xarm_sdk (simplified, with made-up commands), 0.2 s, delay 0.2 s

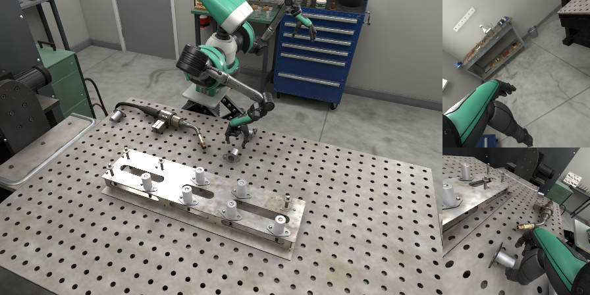R 297 -411 79, 3 -24 -97, -100 -7 -1, 32, tips 15 15 124, 15 79 126, 7 44 74, -10 40 66, -21 39 59. L 368 468 230, 0 0 -100, -100 0 0, 96, tips 15 12 123, 21 -106 124, 4 -106 125, -13 -107 122, -28 -104 102. Base. Camera 644 -1380 916, -30 70 -64, 92 39 0
right.set_servo_cartesian([296.6, -411.4, 79.5, -179.5, -14.0, -86.2])
right.set_gripper_position(282)
right.move_thumb(15.1, 14.6, 124.0)
right.move_index(15.2, 79.2, 125.6)
right.move_middle(6.6, 43.7, 73.7)
right.move_ring(-10.0, 40.2, 66.4)
right.move_little(-21.1, 39.2, 59.3)
left.set_servo_cartesian([367.9, 468.2, 229.9, -179.9, -0.1, -90.0])
left.set_gripper_position(850)
left.move_thumb(15.0, 12.0, 123.1)
left.move_index(21.1, -105.7, 124.2)
left.move_middle(4.0, -106.2, 125.3)
left.move_ring(-12.6, -106.9, 121.5)
left.move_little(-28.1, -104.4, 102.2)
base.move(0.0, 0.0, 0.0)

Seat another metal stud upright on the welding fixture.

right.set_servo_cartesian([294.2, -413.8, 46.6, -179.6, -14.0, -85.7])
right.set_gripper_position(240)
right.move_thumb(15.1, 18.6, 124.0)
right.move_index(15.2, 75.2, 125.6)
right.move_middle(6.6, 43.7, 73.8)
right.move_ring(-10.1, 40.1, 66.1)
right.move_little(-21.6, 39.2, 59.6)
left.set_servo_cartesian([367.8, 468.0, 230.0, -179.8, -0.1, -90.0])
